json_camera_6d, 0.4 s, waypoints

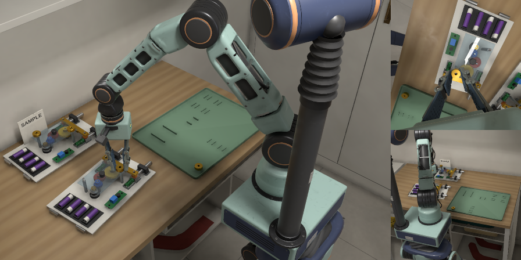R -234 104 1393, 0 77 64, -100 0 0, 25. Base. Camera 1068, 0 -77 -64
{"arm": {"position": [-0.234, 0.104, 1.393], "rotation": [0.004, 0.641, -0.768, -1.000, 0.001, -0.005], "gripper": 0.025}, "base": [0.000, 0.000, 0.000]}

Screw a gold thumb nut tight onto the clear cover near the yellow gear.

{"arm": {"position": [-0.233, 0.103, 1.393], "rotation": [-0.804, 0.384, -0.454, -0.595, -0.521, 0.612], "gripper": 0.017}, "base": [0.000, 0.000, 0.000]}
